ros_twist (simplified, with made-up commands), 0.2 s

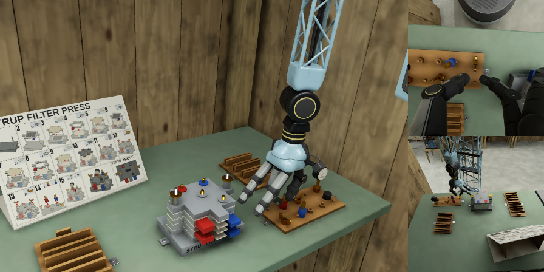R 566 160 940, -1 0 -100, -40 92 0, 20, tips 0 -25 176, 30 123 159, 0 17 178, -30 125 156. Base. Camera -208 553 1481, 90 -18 -40, -17 -98 6

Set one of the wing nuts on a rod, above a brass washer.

twist: {linear: {x: 0.002, y: -0.002, z: -0.062}, angular: {x: 0.00, y: 0.00, z: 0.00}}
gripper: {position: 0.013}
thumb: {thumb_x: 0.000, thumb_y: 0.013, thumb_z: -0.009}
index: {index_x: 0.000, index_y: -0.006, index_z: 0.002}
middle: {middle_x: 0.000, middle_y: -0.023, middle_z: -0.012}
ring: {ring_x: 0.000, ring_y: -0.015, ring_z: 0.012}
cmd_vel: {linear: {x: 0.000, y: 0.000}, angular: {z: 0.00}}
